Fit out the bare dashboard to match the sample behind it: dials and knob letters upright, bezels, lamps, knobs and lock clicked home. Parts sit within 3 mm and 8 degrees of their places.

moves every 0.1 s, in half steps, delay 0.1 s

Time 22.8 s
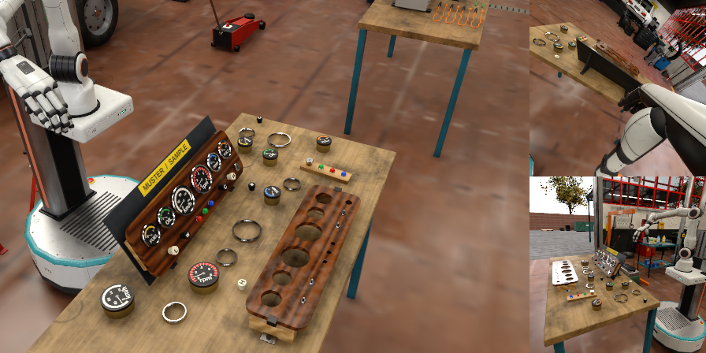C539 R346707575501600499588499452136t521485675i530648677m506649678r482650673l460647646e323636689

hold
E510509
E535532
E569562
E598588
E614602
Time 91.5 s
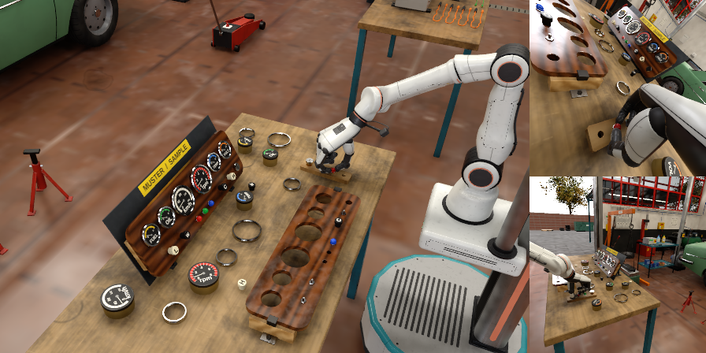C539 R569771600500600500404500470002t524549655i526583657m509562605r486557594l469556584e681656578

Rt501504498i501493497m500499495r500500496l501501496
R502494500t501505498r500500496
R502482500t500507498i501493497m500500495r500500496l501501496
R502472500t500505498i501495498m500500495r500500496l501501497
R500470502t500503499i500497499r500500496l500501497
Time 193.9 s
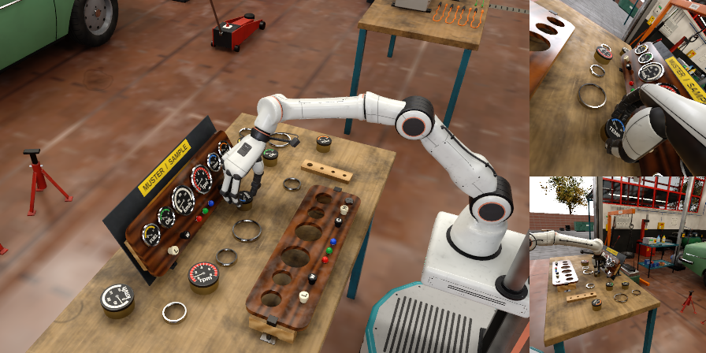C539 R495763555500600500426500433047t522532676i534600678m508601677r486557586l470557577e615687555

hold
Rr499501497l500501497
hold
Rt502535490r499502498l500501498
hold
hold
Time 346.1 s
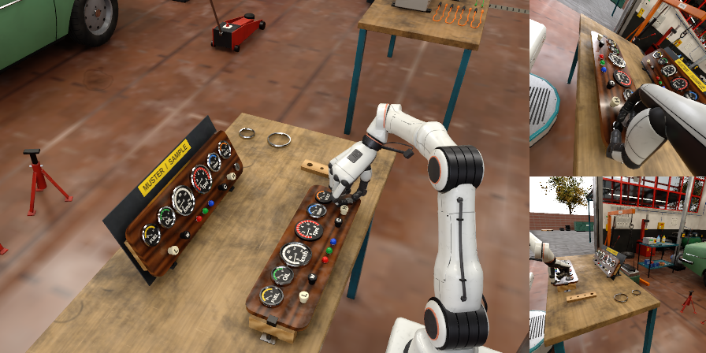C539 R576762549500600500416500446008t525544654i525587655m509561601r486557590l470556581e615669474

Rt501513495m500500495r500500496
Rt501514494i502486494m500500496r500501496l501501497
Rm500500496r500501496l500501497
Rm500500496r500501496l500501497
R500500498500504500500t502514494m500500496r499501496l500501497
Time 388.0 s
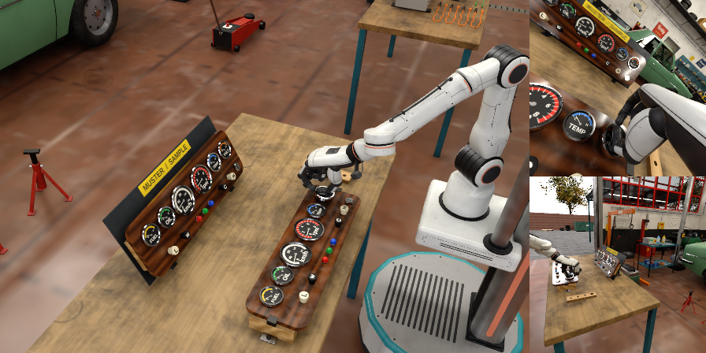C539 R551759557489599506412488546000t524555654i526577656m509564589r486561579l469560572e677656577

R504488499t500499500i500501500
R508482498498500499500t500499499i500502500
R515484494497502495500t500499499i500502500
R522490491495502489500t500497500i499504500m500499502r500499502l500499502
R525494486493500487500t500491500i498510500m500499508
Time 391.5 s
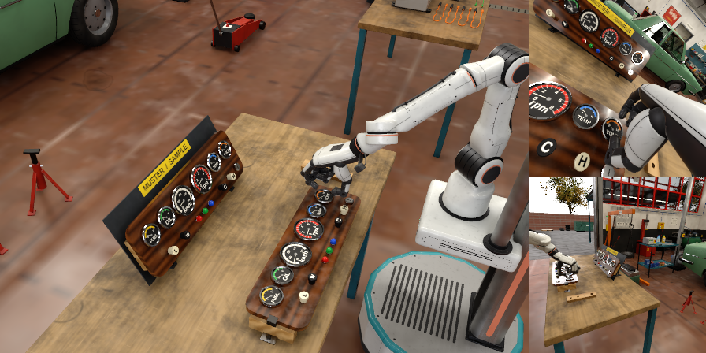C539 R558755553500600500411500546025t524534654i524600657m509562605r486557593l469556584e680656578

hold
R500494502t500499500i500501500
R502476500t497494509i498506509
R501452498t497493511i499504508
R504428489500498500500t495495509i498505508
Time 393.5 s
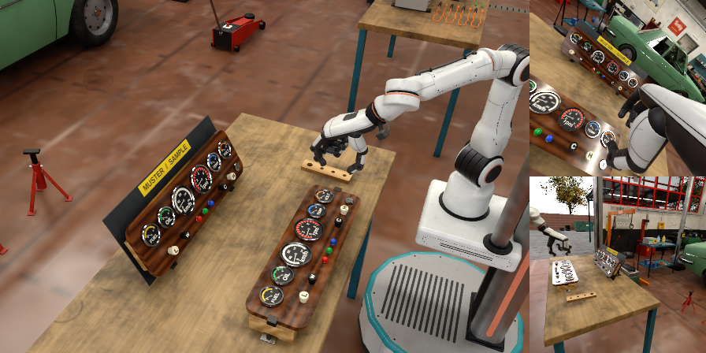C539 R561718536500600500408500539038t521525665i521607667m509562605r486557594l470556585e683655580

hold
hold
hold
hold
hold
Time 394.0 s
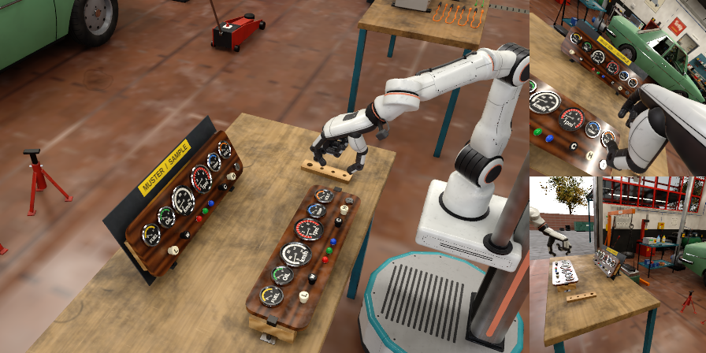C539 R561718536500600500408500539038t521525665i521607667m509562605r486557594l470556585e683655579

done
